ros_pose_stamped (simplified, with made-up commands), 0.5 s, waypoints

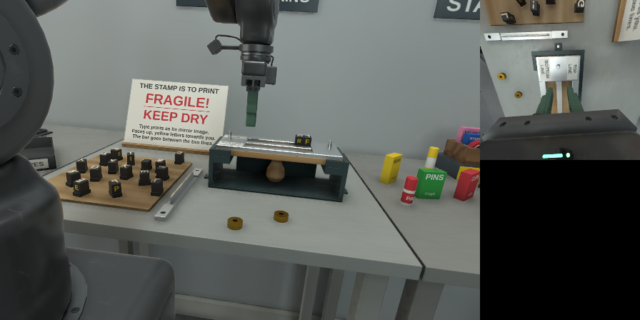R 559 -174 139, 0 0 -100, 100 3 0, 27. Base. Camera -85 -207 251, 95 8 -31, 10 -99 6
pose: {position: {x: 0.5586, y: -0.1735, z: 0.1386}, orientation: {x: 0.698, y: 0.716, z: -0.002, w: 0.001}}
gripper: {position: 0.0272}
base: {forward: 0.0000, left: 0.0000, turn_left: 0.000}

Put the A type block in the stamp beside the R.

pose: {position: {x: 0.5310, y: 0.0266, z: 0.1305}, orientation: {x: 0.649, y: 0.761, z: 0.000, w: -0.001}}
